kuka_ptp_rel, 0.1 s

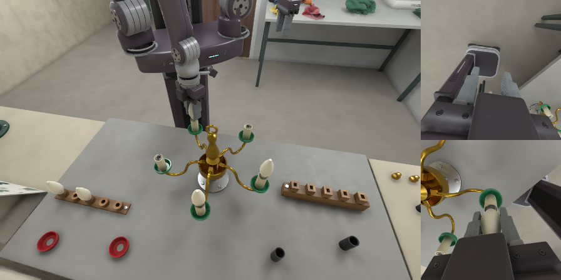R joints -26 10 45 111 -4 13 95, 318 -65 201, 3 0 -100, -91 -42 -3, 33. L joints 87 -19 37 124 0 38 0, 73 412 330, 0 0 -100, 100 -5 0, 42. Torso joints 828. Base. Camera 846 -160 670, -62 18 -76, 31 95 -3

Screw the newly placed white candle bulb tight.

R: PTP_REL {A1 0.09, A2 -0.22, A3 0.27, A4 0.01, A5 -0.08, A6 -0.32, A7 3.82}
R: GRIP(27.1)
L: PTP_REL {A1 -0.03, A2 -0.05, A3 -0.01, A4 0.04, A5 -0.01, A6 0.00, A7 0.03}
